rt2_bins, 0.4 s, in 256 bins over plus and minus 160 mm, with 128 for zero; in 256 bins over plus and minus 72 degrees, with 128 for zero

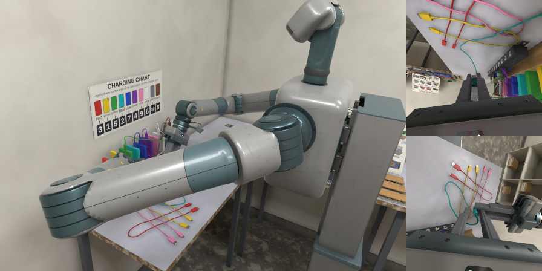R 531 47 150, 0 56 -83, 0 83 56, 34. L 525 71 133, 0 -83 -56, 95 17 -24, 15. Base. Camera -48 805 733, 44 -80 -41, -86 -50 6

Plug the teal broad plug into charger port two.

0 128 128 128 128 128 128 254 128 128 128 128 128 128 255 128 128 128
